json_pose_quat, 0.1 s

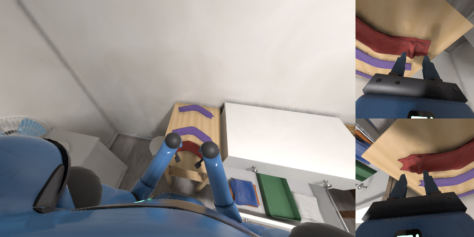R 416 -108 354, 33 -13 -93, 37 93 0, 44. L 430 110 353, 34 10 -94, -29 96 0, 44. Base. Head 11 52. Camera 103 15 1054, 61 12 -78, 20 -98 0
{"right": {"position": [0.416, -0.108, 0.354], "rotation": [0.179, 0.186, 0.965, -0.034], "gripper": 0.044}, "left": {"position": [0.430, 0.110, 0.353], "rotation": [0.178, -0.144, 0.973, 0.025], "gripper": 0.044}, "base": [0.000, 0.000, 0.000], "head": [0.200, 0.900]}

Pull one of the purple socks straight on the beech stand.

{"right": {"position": [0.445, -0.107, 0.368], "rotation": [0.199, 0.180, 0.963, -0.037]}, "left": {"position": [0.459, 0.107, 0.367], "rotation": [0.202, -0.138, 0.969, 0.030]}}
